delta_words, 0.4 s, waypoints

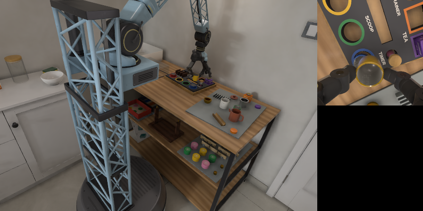R 307 587 1325, 1 100 1, 97 -1 23, 40, tips 0 -33 176, 30 96 176, 0 30 178, -30 98 175. Base. Camera 1499, 3 55 83, 100 -5 0

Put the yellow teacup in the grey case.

R left 96 down 20 away 95 cw 6 close 15t500510498i500500500m500486496r500500500 B500500500
